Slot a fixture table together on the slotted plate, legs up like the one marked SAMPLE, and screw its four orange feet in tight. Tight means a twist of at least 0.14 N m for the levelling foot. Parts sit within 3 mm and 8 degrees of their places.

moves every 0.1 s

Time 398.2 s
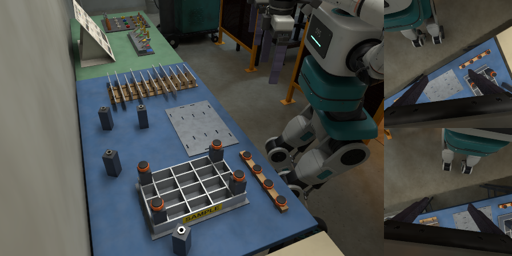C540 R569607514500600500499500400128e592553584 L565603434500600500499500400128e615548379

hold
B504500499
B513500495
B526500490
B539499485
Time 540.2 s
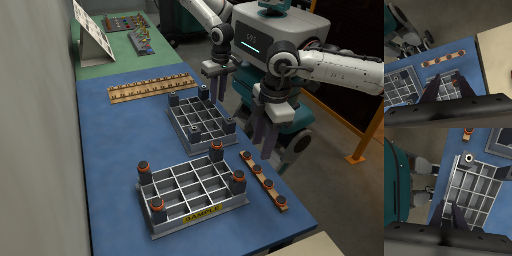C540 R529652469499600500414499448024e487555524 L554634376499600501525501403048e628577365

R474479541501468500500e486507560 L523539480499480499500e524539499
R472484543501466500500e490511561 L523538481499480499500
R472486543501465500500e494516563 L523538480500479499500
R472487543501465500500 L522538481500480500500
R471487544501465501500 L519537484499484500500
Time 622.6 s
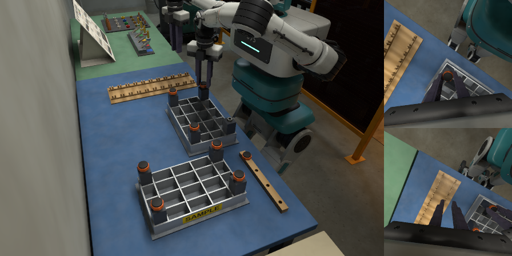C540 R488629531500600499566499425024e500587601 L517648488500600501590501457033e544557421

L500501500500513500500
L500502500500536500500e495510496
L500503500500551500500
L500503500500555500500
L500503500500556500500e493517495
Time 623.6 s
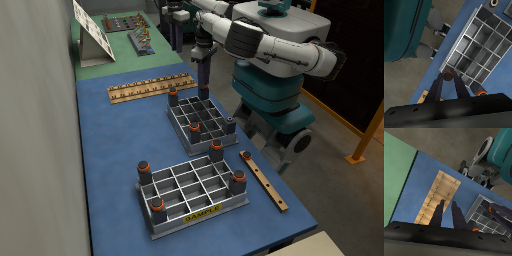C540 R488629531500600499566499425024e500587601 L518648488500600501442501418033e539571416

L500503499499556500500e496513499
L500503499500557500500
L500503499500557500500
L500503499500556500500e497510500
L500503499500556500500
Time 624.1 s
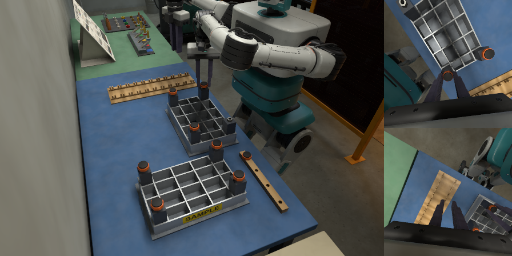C540 R488629531500600499566499425024e500587601 L518648488501600500401501511033e537578416

L500503499500557501500
L499503499500557501500e498509500
L499503499500556500500
L499503499500556500500
L499503499500557501500e499508499
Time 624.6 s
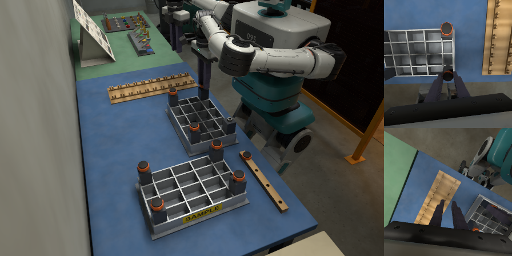C540 R488629531500600499566499425024e500587601 L518648488501600500453501588033e536583416

L500503499500557501500
L499503500500556500500
L499503500500543500500
L500503500500521500500
hold
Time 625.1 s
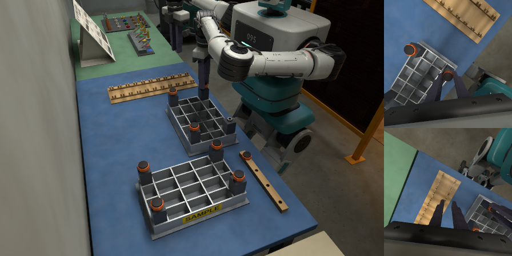C540 R488629531500600499566499425024e500587601 L518648488500600500541501591033e535587415

hold
L499503500500500500514
hold
hold
hold
hold
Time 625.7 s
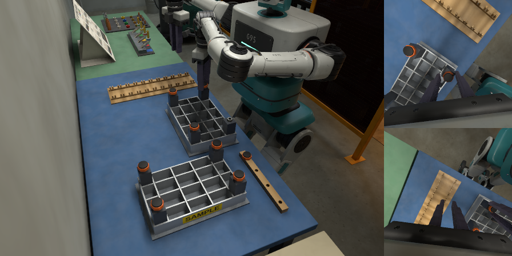C540 R488629531500600499566499425024e500587601 L517649488500600499543501590047e535587415

hold
L501500500500497500500
L500498500500477500500e501493500
L500497500500455500500
L500498500500446500500
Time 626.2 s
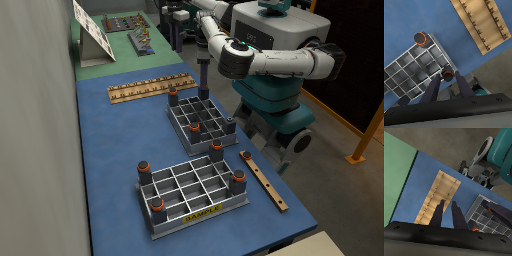C540 R488629531500600499566499425024e500587601 L518648488500600500498500600047e535585416

L500500499500444500500e502491499
L500500499500444500500
L500500500500444500500
L500500500500444500500e502491500
L500500500500444500500
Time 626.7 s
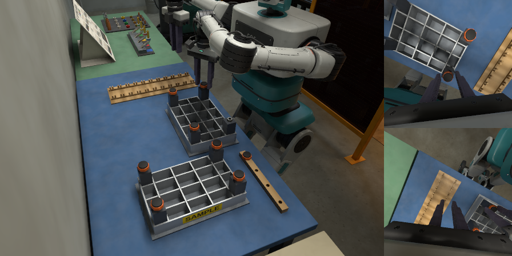C540 R488629531500600499566499425024e500587601 L517648488500600500411500546047e536580415

L501500500500445500500
L500500501500445500500e502489502
L499500500500444500500
L500500500500444499500e503488502
L500500500500444499500
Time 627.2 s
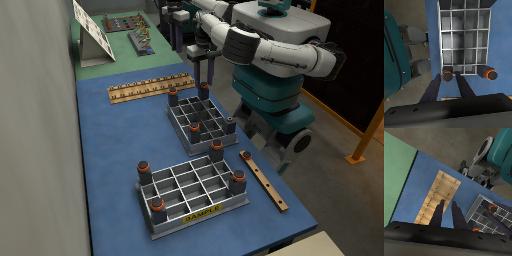C540 R488629531500600499566499425024e500587601 L517648488501600500417501444047e538574416

L500500500500444500500
L501500500500445500500e505486502
L501500500500445500500
L500499500500444500500
L499500500500444500500e505485504
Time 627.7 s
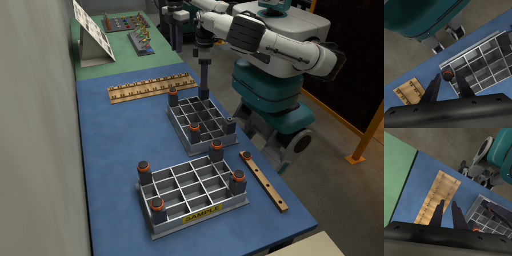C540 R488629531500600499566499425024e500587601 L518648488500600500499500400047e540567417

L500500500500444500500
L500500500500444500500
L500500500500445500500e507483507
L500500501500449500500
L500500500500468500500
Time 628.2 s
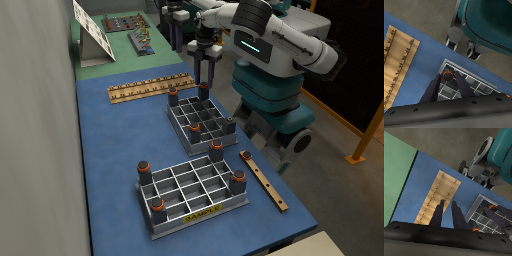C540 R488629531500600499566499425024e500587601 L518648488500600500586500449047e543558421

L500500500501489500500
hold
hold
L500500500500500500460
L500500500500500500460
L500500500500500500460
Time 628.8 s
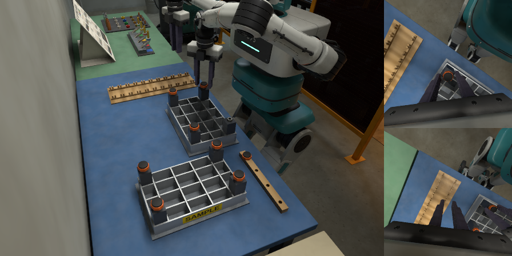C540 R488629531500600499566499425024e500587601 L518648488500600501590501457047e544558421

hold
L500500500500500500461
hold
L500501500500513500500
L500502500500536500500e495511496
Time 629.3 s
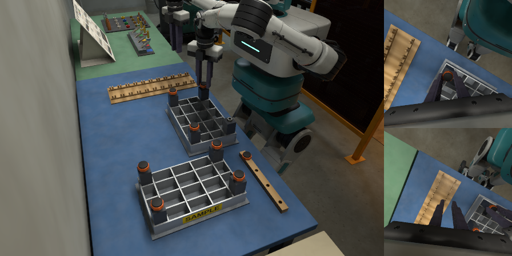C540 R488629531500600499566499425024e500587601 L518648488500600501587501450033e543558421

L500503500500551500500
L500503500500556500500
L500503500500556500500e494515495
L500503500500556500500
L500503500500556500500
